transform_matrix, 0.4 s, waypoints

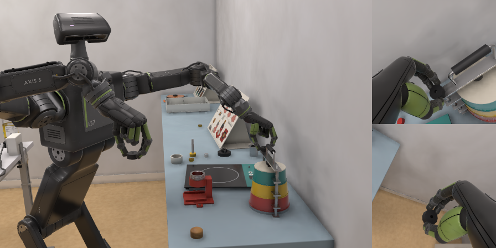R 488 -299 351, 1 0 -100, 94 35 1, 21, tips 16 28 124, 25 63 126, 7 64 126, -11 43 56, -22 42 51. L 591 323 194, 12 -5 -99, -86 -50 -8, 22, tips 15 -29 124, 23 -66 125, 6 -66 125, -10 -43 56, -22 -42 51. Base. Camera 1086 -1016 664, -51 82 -26, 85 52 -3
right matrix: -0.351 0.936 0.014 0.488 0.936 0.352 -0.005 -0.299 -0.009 0.011 -1.000 0.351; gripper: 0.021; thumb: 0.016 0.028 0.124; index: 0.025 0.063 0.126; middle: 0.007 0.064 0.126; ring: -0.011 0.043 0.056; little: -0.022 0.042 0.051
left matrix: 0.493 -0.862 0.117 0.591 -0.864 -0.501 -0.052 0.323 0.103 -0.076 -0.992 0.194; gripper: 0.022; thumb: 0.015 -0.029 0.124; index: 0.023 -0.066 0.125; middle: 0.006 -0.066 0.125; ring: -0.010 -0.043 0.056; little: -0.022 -0.042 0.051
base: 0.000 0.000 0.000

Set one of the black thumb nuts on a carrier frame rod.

right matrix: -0.351 0.936 0.013 0.489 0.936 0.351 -0.004 -0.300 -0.008 0.011 -1.000 0.350; gripper: 0.007; thumb: 0.018 0.047 0.118; index: 0.023 0.053 0.123; middle: 0.006 0.056 0.123; ring: -0.010 0.042 0.056; little: -0.022 0.041 0.051
left matrix: -0.089 -0.994 0.056 0.592 -0.991 0.082 -0.108 0.323 0.103 -0.065 -0.993 0.194; gripper: 0.023; thumb: 0.016 -0.027 0.124; index: 0.024 -0.068 0.125; middle: 0.006 -0.068 0.125; little: -0.021 -0.041 0.052
